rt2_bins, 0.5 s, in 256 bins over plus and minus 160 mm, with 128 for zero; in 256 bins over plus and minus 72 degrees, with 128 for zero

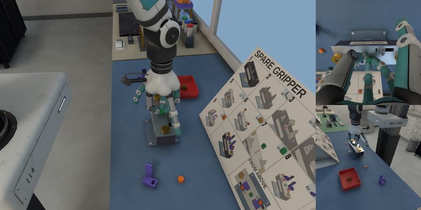R 402 250 99, 0 0 -100, 76 65 0, 11, tips 0 -11 146, 89 -29 145, 9 11 146, -9 12 146, -100 -33 140. Camera 364 -261 548, 4 77 -64, 100 -6 0

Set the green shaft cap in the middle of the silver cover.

0 128 128 127 128 128 128 236 128 118 134 128 128 128 134 135 133 123 135 132 128 128 128
